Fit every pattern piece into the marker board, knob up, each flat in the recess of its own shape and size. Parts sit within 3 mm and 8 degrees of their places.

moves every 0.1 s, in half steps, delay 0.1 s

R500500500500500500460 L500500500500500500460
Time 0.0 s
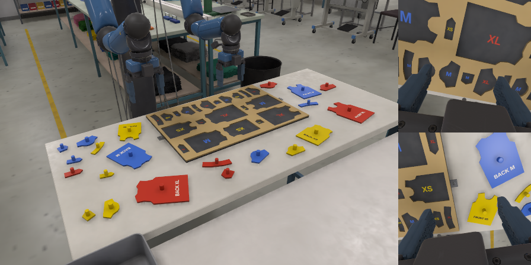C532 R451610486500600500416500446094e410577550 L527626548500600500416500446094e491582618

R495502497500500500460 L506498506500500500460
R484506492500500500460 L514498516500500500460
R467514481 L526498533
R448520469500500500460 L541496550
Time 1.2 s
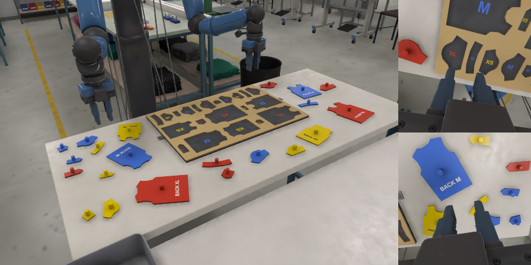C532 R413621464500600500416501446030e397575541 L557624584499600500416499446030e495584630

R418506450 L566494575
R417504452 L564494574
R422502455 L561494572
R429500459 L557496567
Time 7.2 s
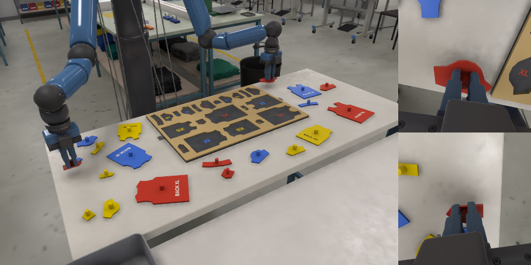C532 R394644445500600500418500442011e391585525 L577645601500600500415500447013e505603632

R554494516502472501500 L453494470500526500500
R563502521502466501500 L444500464500530500500
R569502523500464500500 L439502461500532500500
R570500524501464498500 L438500460499532502500
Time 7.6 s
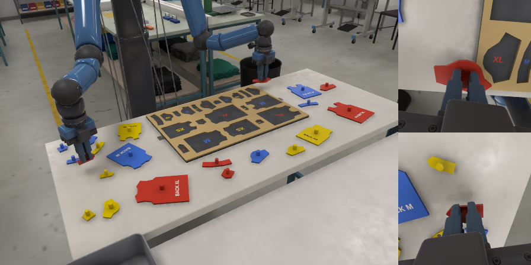C532 R407644449499600500435499424011e396588528 L565644594501600500406501467013e497605632

R570498524501464498500 L437498462499534502500
R572500525500462500500 L437500462500534500500
R570500524500462500500 L439502461500532500500
R571500522500464500500 L439500461499532502500
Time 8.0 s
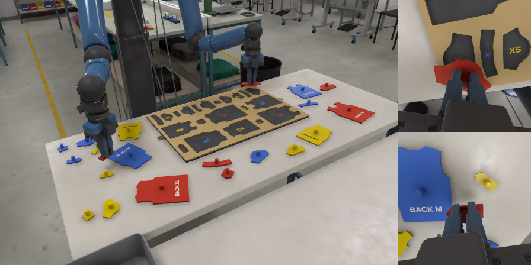C532 R423644454499600500459500409011e403589531 L551644585501600500400501492013e491606633

R571498522501464498500 L437500462499534502500
R570498524501462498500 L438500460500534500500
R570500524500464500500 L438498460500532500500
R570500524498464499500 L437498462499532502500
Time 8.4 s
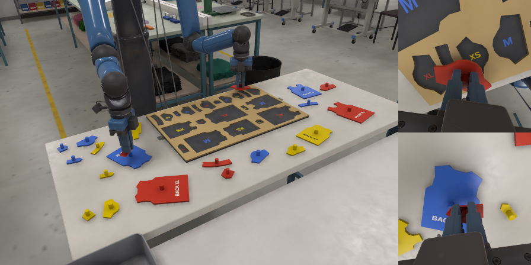C532 R439644459499600500486500401011e409589533 L537644576501600500402501518013e486607634

R570498524498462499500 L437500462499532502500
R570500524500462500500 L439500461499532502500
R571500522501464498500 L439500461500534500500
R571500522501464498500 L438500460500534500500
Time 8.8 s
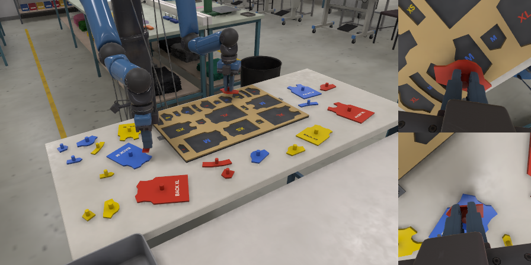C532 R455644465500600500515500401011e416587534 L523644567501600500409501542013e484607634

R570500524500464500500 L438500460499532502500
R570498524500462500500 L438498460499532502500
R569498523500464500500 L438498463499532502500
R563498521500468500500 L443500466500530500500
